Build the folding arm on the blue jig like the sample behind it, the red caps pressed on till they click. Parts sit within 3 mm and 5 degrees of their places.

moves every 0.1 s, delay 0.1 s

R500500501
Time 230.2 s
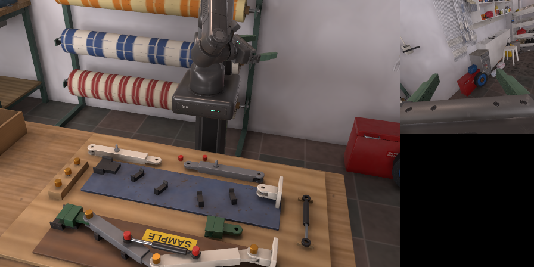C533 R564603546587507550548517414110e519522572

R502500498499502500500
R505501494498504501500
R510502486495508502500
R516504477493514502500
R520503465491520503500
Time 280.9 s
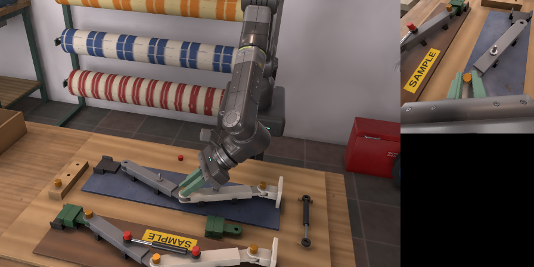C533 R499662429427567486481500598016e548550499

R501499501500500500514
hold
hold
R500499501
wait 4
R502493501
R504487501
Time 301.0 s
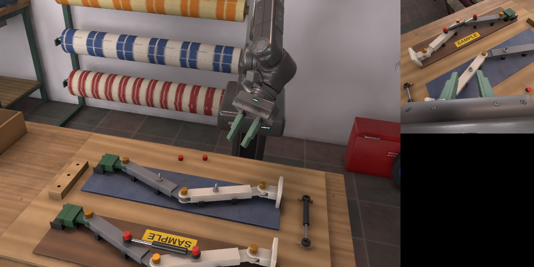C533 R537632443455569443421500561034e562523541

R560528486501480499500
R558533487501482499500
R554535489500485499500
R550535490500488500500
R541532492500493500500
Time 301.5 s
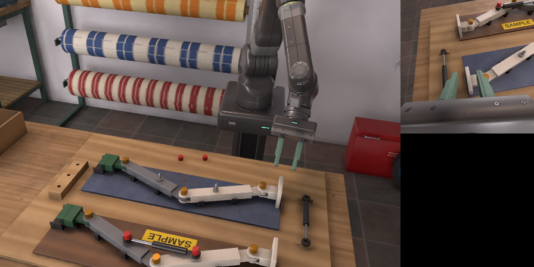C533 R569648436477569432405500531034e570528528

R532526494500496500500
R521518497
R512511499
R505504500
hold
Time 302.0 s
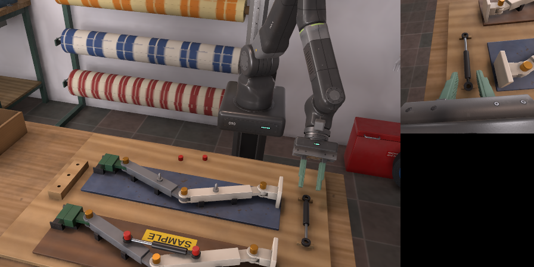C533 R585660433482570430403499524034e581536516

hold
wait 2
R499500501
R497500502
hold
hold
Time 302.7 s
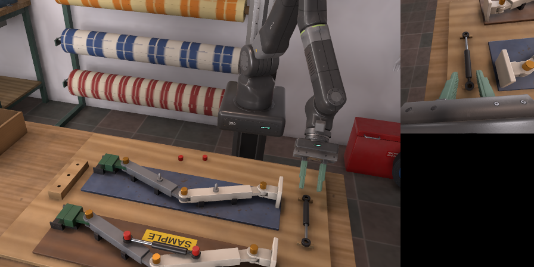C533 R585661433482570430403499524034e581536516

hold
R498503497
R497507492
R495514486500500499500
R494517481
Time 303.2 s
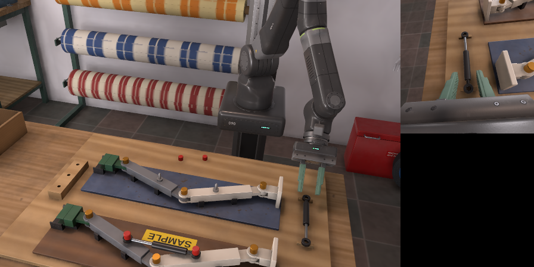C533 R584663430482570430403500524034e581537514

R495518481
R496515485
R496511490
R497506494
R499502497
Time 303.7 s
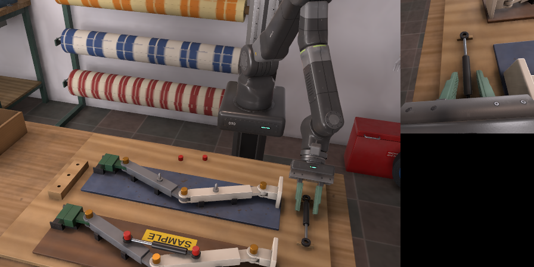C533 R581672422483570431403500524034e581545504

hold
hold
R499499502500500500466
hold
R500499501
hold
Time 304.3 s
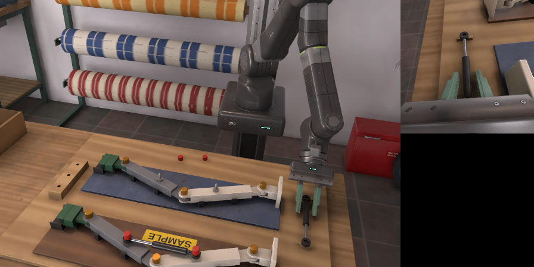C533 R581672421483570430403500524020e581546503

hold
hold
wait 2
R499492501
R499483501
R495469502499504500500
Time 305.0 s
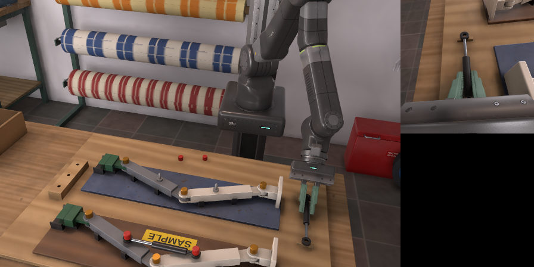C533 R581670421483570431403500524015e581545504

R490460503499509500500
R478461505500516500500
R466469507500522500500
R457480509500528500500
R451488510500532500500
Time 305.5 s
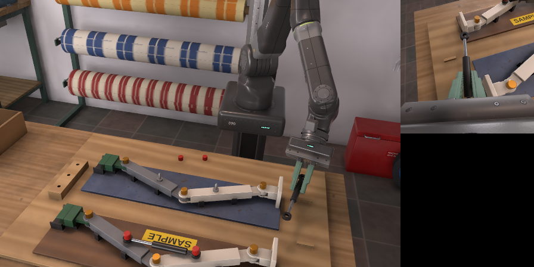C533 R570653423465570437413500549015e575537514

R449493511500535500500
R448496513500535500500
R449497514500535500500
R449499514500535500500
R451500513500535501500
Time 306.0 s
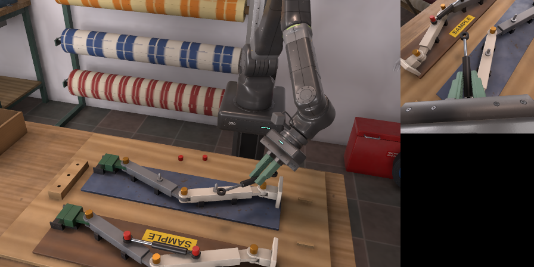C533 R543650429435570471460500592015e570539510

R452502513500534501500
R453503514500532500500
R453504513500527500500
R457505511500519501500
R464505508500512501500
